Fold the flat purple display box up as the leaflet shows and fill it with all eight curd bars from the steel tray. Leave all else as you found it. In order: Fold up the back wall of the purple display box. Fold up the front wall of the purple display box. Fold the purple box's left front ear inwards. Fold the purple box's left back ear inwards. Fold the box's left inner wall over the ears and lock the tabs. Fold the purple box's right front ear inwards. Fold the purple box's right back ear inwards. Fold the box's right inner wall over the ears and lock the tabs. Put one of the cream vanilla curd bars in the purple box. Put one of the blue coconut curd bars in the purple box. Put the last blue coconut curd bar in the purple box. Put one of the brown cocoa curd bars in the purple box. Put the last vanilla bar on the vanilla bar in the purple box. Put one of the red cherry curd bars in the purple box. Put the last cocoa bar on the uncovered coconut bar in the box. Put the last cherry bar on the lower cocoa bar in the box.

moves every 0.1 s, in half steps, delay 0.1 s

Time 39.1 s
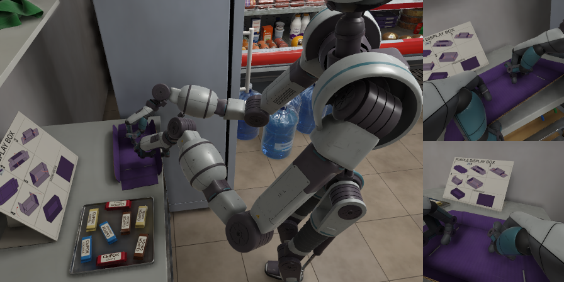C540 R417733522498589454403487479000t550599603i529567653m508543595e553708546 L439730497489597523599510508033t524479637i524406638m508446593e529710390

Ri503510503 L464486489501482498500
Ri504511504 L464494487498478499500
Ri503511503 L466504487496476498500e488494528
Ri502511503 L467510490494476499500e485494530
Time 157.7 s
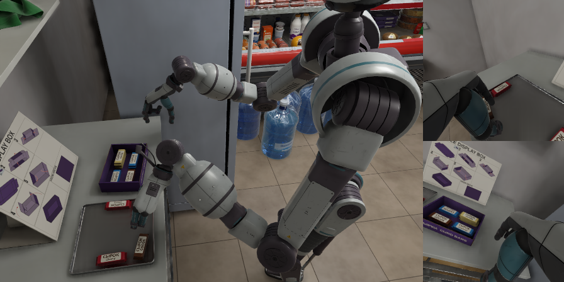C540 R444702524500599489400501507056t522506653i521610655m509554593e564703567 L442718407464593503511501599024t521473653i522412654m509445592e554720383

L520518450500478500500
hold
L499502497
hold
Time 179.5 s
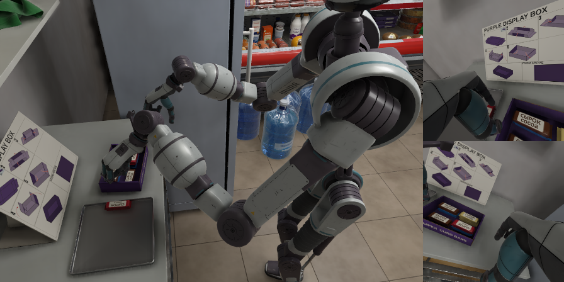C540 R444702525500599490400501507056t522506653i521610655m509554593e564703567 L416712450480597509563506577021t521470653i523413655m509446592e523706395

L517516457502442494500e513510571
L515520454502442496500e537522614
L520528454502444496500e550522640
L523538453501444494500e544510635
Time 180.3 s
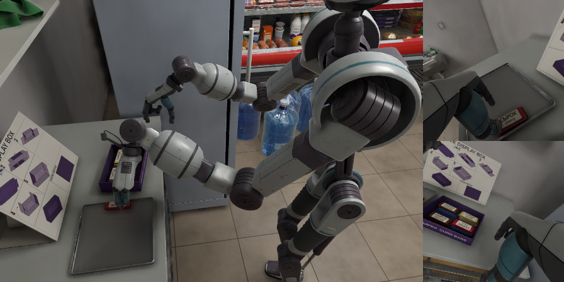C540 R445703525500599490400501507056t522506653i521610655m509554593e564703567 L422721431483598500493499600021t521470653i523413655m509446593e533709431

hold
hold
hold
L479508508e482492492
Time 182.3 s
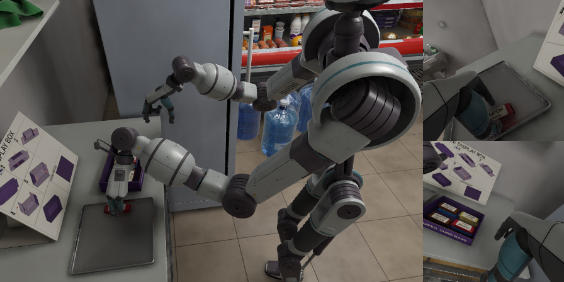C540 R444702525500599490400501507056t522506653i521610655m509554593e564703567 L416729430483599498491500600021t521471653i523413655m509446593e526707421

L500512500e498502480
L500516500e500502480
L500510500
hold
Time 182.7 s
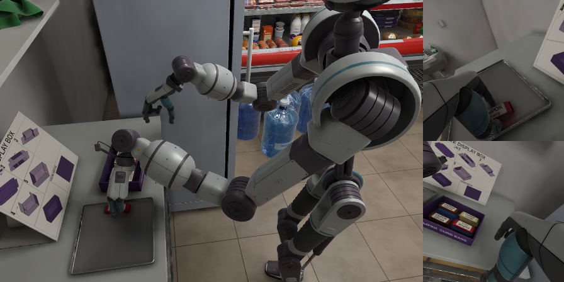C540 R444702525500599490400501507056t522506653i521610655m509554593e564703567 L416732430483598498491500600021t521471653i523413655m509446593e526707418

L500502500
hold
L500500500t500498500i500501500
Lt500496500i500505500
Lt500496500
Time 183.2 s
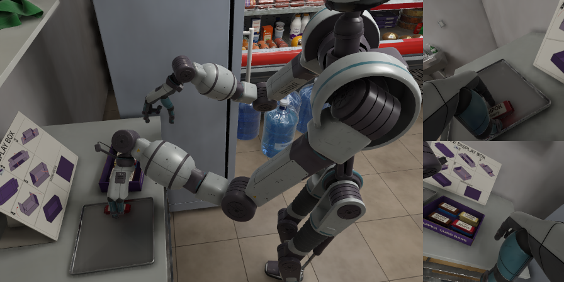C540 R445702525500599490400501507056t522506653i521610655m509554593e564703567 L416732430483599498491500600020t521470653i523413655m509446593e526707418

Lt500496500i500505500
Lt500496500i501505500
Lt500501500i501505500
Lt500498499i500503499m500500499
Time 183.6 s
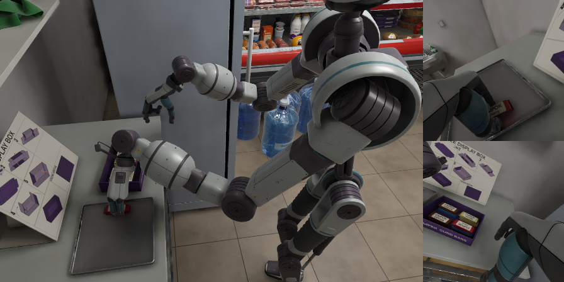C540 R444702525500599490400501507056t522506653i521610655m509554593e564703567 L416732430483599498491500600014t521466653i523418655m509446593e526707418

Lt500496499i500503499m500500496
Lt501494499
Lt501494499i501504499m500500496
Lm500500496
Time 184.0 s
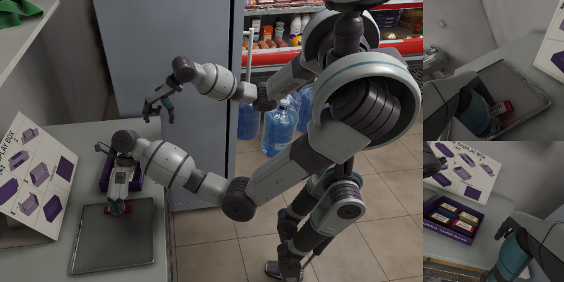C540 R444702525500599490400501507056t522506653i521610655m509554593e564703567 L416732430483599498491500600013t521466653i523419655m509446590e526707418

Lm500500496
Lm500500496
L500498500
L500484500e503500512
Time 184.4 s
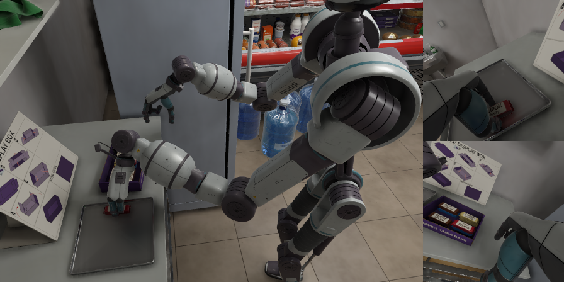C540 R444702525500599490400501507056t522506653i521610655m509554593e564703567 L416732430483599498491500600013t521466653i524419655m509445585e526707418

L500468500500502500500e505500528
L500456504502504501500e506498535
L503448508500508500500e504496530
L503440514500520500500e502498512
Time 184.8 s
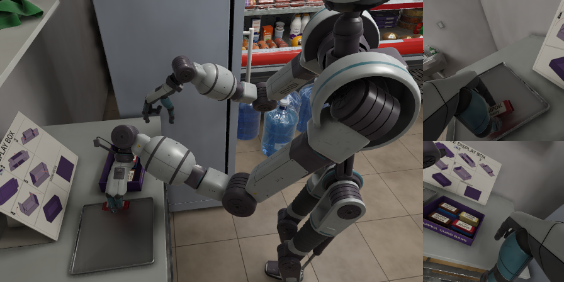C540 R444702525500599490400501507056t522506653i521610655m509554593e564703567 L416725430483598500493499600013t521466653i524419655m509445584e527707423

L503436523500534500500e499502487
L504450532501546498500e501508463
L502466540501554498500e503510453
L502484545503556499500e506512446
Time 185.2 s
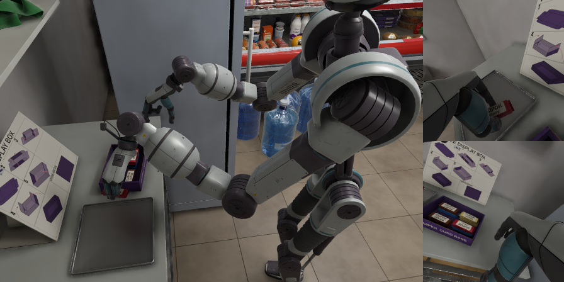C540 R444702525500599490400501507056t522506653i521610655m509554593e564703567 L416713436484599504519499598013t521466653i524419655m509445584e527707421

L503490547503558499500e510512452
L503492547503558499500e513512460
L505496548503558499500e513510466
L505500548505560498500
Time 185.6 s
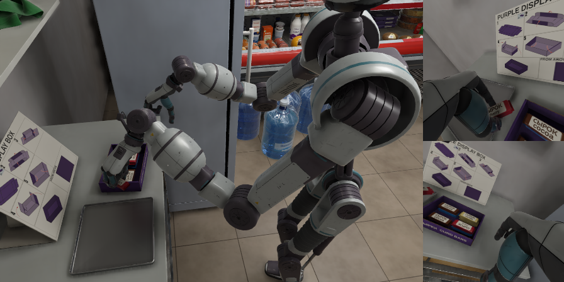C540 R444702525500599490400501507056t522506653i521610655m509554593e564703567 L417711446488599510557499582013t521466653i524419655m509446584e528710412

L503500547504560500500e500500445
L501500548504558500500e477484412
L502502546503558499500e469476406
L502506545503558497500e479482434
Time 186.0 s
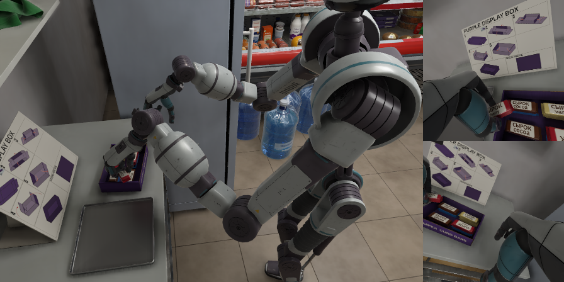C540 R445702525500599489400501507056t522506653i521610655m509554593e564703567 L419711457494599515586498552013t521466653i524419655m509446584e527709400

L503508549505560498500e491490461
L502516551505558498500e496492470
L502526546505554498500
L501524529505534498500
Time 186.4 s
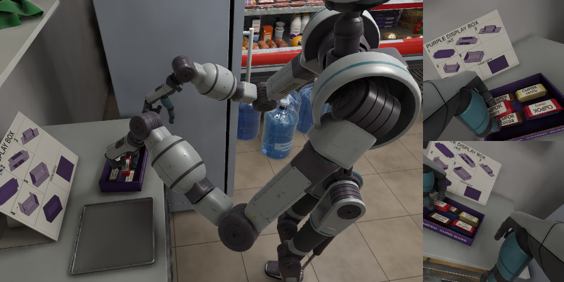C540 R444702525500599490400501507056t522506653i521610655m509554593e564703567 L420714467502599516599496512013t521466653i524419655m509446584e523706390

L500512509504514500500
hold
L500500500
L500502500
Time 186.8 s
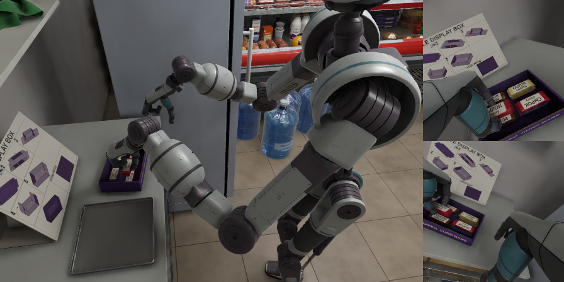C540 R444702524500599490400501507056t522506653i521610655m509554593e564703567 L420716469504598518600495501013t521466653i524419655m509446584e524706388

L497520501
L497540501501500498500
L498544499
L500534500
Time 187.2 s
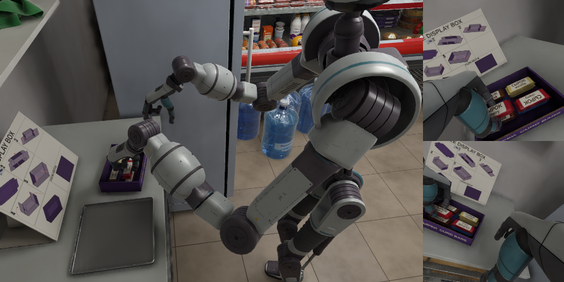C540 R445703525500599490400501507056t522506653i521610655m509554593e564703567 L420722469505598518600494501013t521466653i524419655m509446584e525706388

L502528501
L502524501
L500514500
L500504500
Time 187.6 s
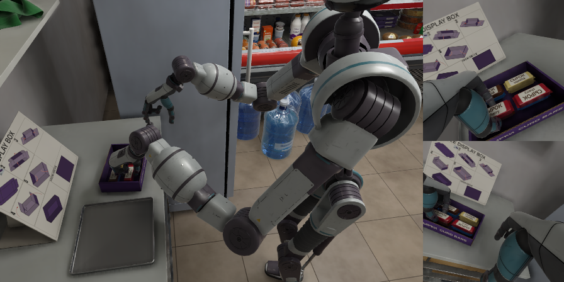C540 R445702525500599490400501507056t522506653i521610655m509554593e564703567 L420727469505598518600494502013t521466653i524419655m509446584e527708388

hold
hold
L501500498498498499500t502496499i500503499m500500499
Lt501499500i500501500
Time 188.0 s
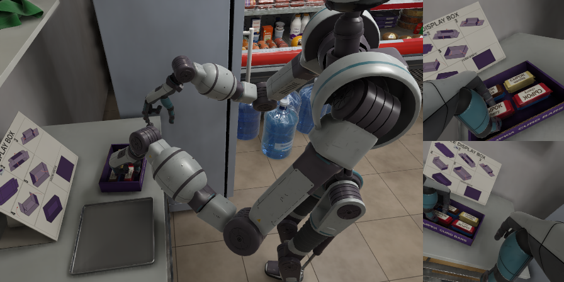C540 R444702525500599490400501507056t522506653i521610655m509554593e564703567 L420727469505598518600495502013t521466653i524419655m509445584e527708388

Lt500501500i500499500m500500501
L500498500m500500501
L500482500t499501500i500499500
L500464500t500501500i500499500
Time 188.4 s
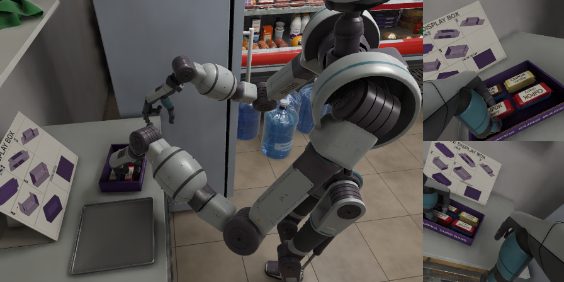C540 R444702525500599490400501507056t522506653i521610655m509554593e564703567 L420727469505598517600494502015t522467653i523418655m509446584e527708388

L498450499t500503500i500497500
L500446496499500502500t500507500i499493500m500500502
L505436485500500504500t500510500i499490500m500500505
L514430469499500506500t500511500i498489500m500500506e491490470
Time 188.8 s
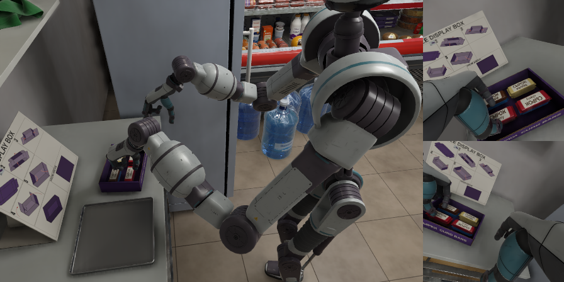C540 R444702525500599490400501507056t522506653i521610655m509554593e564703567 L420717468504598517600496502022t522472653i523413655m509446585e524706389

L527436448500500511500t500509500i499491500m500500506
L537446431499500513500
L541454426499500513500
L538462432499500513500
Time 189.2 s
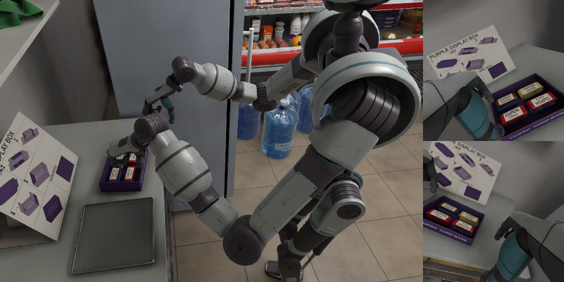C540 R444703525500599489400501507056t522506653i521610655m509554593e564703567 L426704457496598517600504503037t521482653i522403655m509446592e526706379

L525480458499500508500
L507494483
Lm500500501
hold
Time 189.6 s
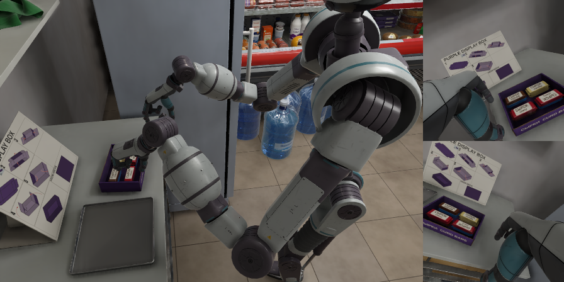C540 R445702524500599490400501507056t522506653i521610655m509554593e564703567 L429700450491598517600509503038t521482653i522402655m509446592e532707371

hold
hold
hold
hold
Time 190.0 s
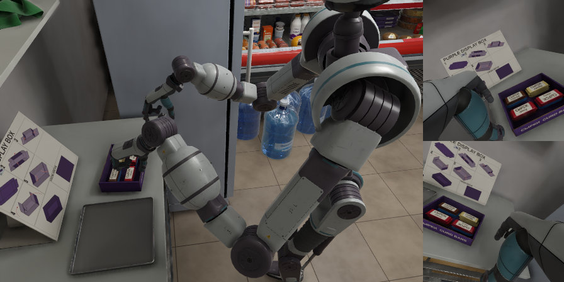C540 R445702525500599490400501507056t522506653i521610655m509554593e564703567 L429700450491598517600509503038t522483653i522402655m509446593e531707371

hold
hold
hold
hold
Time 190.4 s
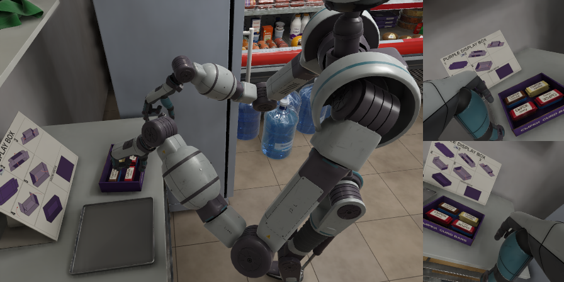C540 R444702525500599490400501507056t522506653i521610655m509554593e564703567 L429700450491598517600509503038t522483653i522402655m509446593e531707371

hold
hold
hold
hold
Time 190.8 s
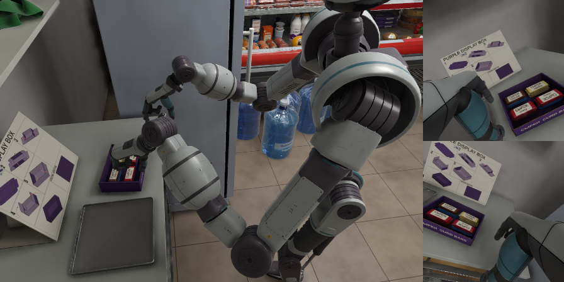C540 R444702525500599490400501507056t522506653i521610655m509554593e564703567 L429700450491598517600509503038t522483653i522402655m509446593e531707371

done
